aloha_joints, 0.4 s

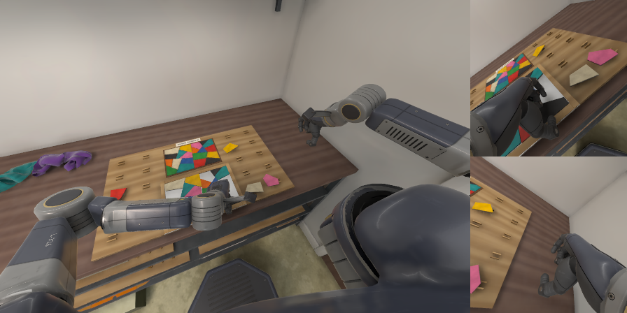R joints 96 98 -86 110 81 -58 31, 431 -420 1011, 0 1 -100, 98 -20 0, 32, tips 15 14 109, 16 79 109, 6 44 74, -10 40 66, -22 39 60. L joints 9 67 -101 112 27 -82 100, 355 -93 867, -5 -19 -98, -98 22 0, 29, tips 16 -17 107, 16 -77 107, 6 -43 74, -10 -40 66, -21 -39 59. Torso joints 557. Base. Camera 106 -28 1415, 61 -22 -76, -34 -94 0
[0.154, 1.172, -1.762, 1.951, 0.468, -1.427, 1.746, 0.30, 0.016, -0.017, 0.107, 0.016, -0.077, 0.107, 0.006, -0.043, 0.074, -0.010, -0.040, 0.066, -0.021, -0.039, 0.059, 1.677, 1.703, -1.498, 1.920, 1.409, -1.019, 0.542, 0.33, 0.015, 0.014, 0.109, 0.016, 0.079, 0.109, 0.006, 0.044, 0.074, -0.010, 0.040, 0.066, -0.022, 0.039, 0.060, 0.557, 0.000, 0.000, 0.000]

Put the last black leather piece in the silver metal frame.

[0.388, 1.282, -1.742, 2.112, 0.593, -1.430, 1.638, 0.29, 0.016, -0.018, 0.107, 0.016, -0.076, 0.107, 0.006, -0.043, 0.075, -0.010, -0.040, 0.067, -0.021, -0.039, 0.060, 1.677, 1.705, -1.497, 1.920, 1.410, -1.020, 0.543, 0.34, 0.015, 0.014, 0.109, 0.016, 0.080, 0.109, 0.006, 0.044, 0.075, -0.010, 0.040, 0.066, -0.021, 0.039, 0.060, 0.557, 0.000, 0.000, 0.001]
